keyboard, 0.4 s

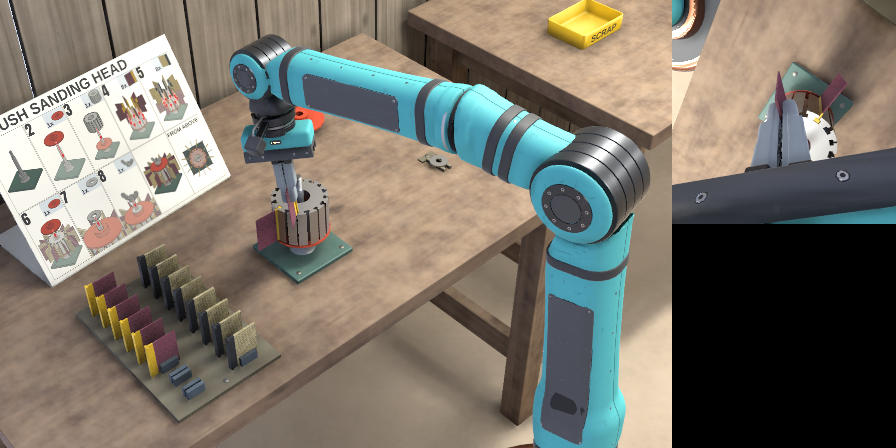R -105 1043 1292, 12 98 -17, -99 14 6, 1. Camera 2025, -2 65 76, 100 3 0

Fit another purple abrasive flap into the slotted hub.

> d4 f6 s6 i6 j4 x1
